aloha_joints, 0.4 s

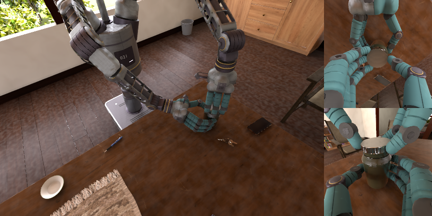R joints 11 90 10 79 131 50 -104, 904 148 70, 74 64 -21, 66 -75 -1, 81, tips 0 -59 232, 37 49 234, 0 50 234, -37 49 234. L joints 6 72 15 50 143 -63 145, 907 160 169, 1 -3 -100, -62 78 -3, 69, tips 0 47 232, 37 -38 233, 0 -50 234, -37 -31 231. Torso joints 236. Camera 1240 -370 812, -58 34 -74, 59 81 -8
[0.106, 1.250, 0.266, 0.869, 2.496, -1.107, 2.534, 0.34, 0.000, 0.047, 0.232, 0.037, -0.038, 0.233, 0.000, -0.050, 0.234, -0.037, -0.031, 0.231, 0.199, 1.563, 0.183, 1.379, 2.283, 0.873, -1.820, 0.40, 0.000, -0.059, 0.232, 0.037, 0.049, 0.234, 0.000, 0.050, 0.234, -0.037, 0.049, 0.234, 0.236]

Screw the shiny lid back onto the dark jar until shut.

[0.093, 1.272, 0.257, 0.838, 2.488, -1.134, 2.530, 0.27, 0.000, 0.025, 0.227, 0.037, -0.028, 0.230, 0.000, -0.026, 0.229, -0.037, -0.030, 0.231, 0.199, 1.564, 0.182, 1.375, 2.278, 0.875, -1.819, 0.33, 0.000, -0.033, 0.226, 0.037, 0.031, 0.231, 0.000, 0.038, 0.232, -0.037, 0.033, 0.231, 0.236]
